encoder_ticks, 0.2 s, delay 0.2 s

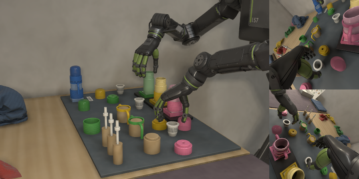R joints 22 53 -23 119 56 -72 8, 443 -241 176, -1 0 -100, 86 51 -1, 69, tips 15 4 124, 21 89 126, 4 89 126, -12 89 122, -28 91 109. L joints 68 29 -100 101 -143 46 -128, 462 11 73, 0 0 -100, -77 64 0, 59, tips 15 -10 124, 21 -84 125, 4 -84 125, -12 -85 122, -27 -87 109. Torso joints 457. Base. Camera 939 912 470, -34 -90 -28, -94 35 -1
2295,2652,1787,3403,2685,1228,2142,69,15,4,124,21,89,126,4,89,126,-12,89,122,-28,91,109,2827,2382,907,3193,421,2577,597,59,15,-10,124,21,-84,125,4,-84,125,-12,-85,122,-27,-87,109,457,0,0,2048

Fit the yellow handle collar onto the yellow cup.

2419,2481,1678,3188,2588,1256,2081,70,15,4,124,21,90,126,4,89,126,-12,89,122,-27,89,110,2827,2383,907,3195,420,2578,598,59,15,-9,125,21,-83,126,4,-84,125,-12,-85,122,-27,-86,109,457,0,0,2048
